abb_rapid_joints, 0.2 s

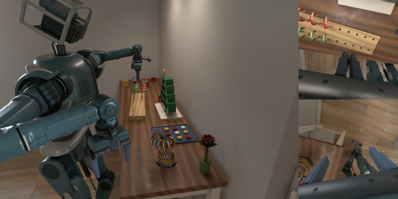R joints 113 90 -109 134 -88 92 -86, 301 -344 240, 0 0 -100, -77 -64 0, 96. L joints 118 104 -106 113 -91 105 -161, 289 501 260, -3 0 -100, 15 -99 0, 8. Torso joints 477. Base. Camera 458 -819 679, -6 91 -40, 100 6 -3
T_ROB_R: MoveAbsJ [112.9,89.7,-109.3,133.8,-87.5,92.4,-85.7], vmax, fine, tool0;
T_ROB_R: g_MoveTo 96.1;
T_ROB_L: MoveAbsJ [118.1,103.7,-106.1,113.5,-91.1,104.5,-161.0], vmax, fine, tool0;
T_ROB_L: g_MoveTo 7.9;
Set_torso [476.8];
Set_base [0.0,0.0,0.0];

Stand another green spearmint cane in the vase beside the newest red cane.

T_ROB_R: MoveAbsJ [112.9,89.6,-109.3,133.7,-87.5,92.3,-85.8], vmax, fine, tool0;
T_ROB_L: MoveAbsJ [119.1,97.5,-101.8,118.2,-84.2,108.4,-145.1], vmax, fine, tool0;
T_ROB_L: g_MoveTo 5.4;
